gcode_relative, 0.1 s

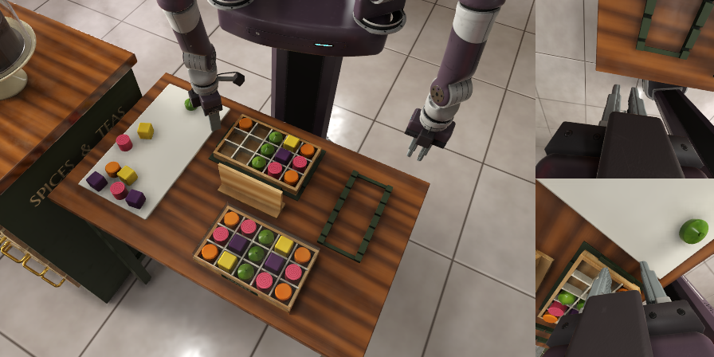R 280 -201 76, 0 1 -100, -80 -60 -1, 49. L 292 354 113, 1 0 -100, -26 -97 0, 16. Base. Camera 952 122 939, -51 -12 -85, -24 97 0

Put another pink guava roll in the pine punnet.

T1 G91 G1 X9.8 Y-22.5 Z0.5
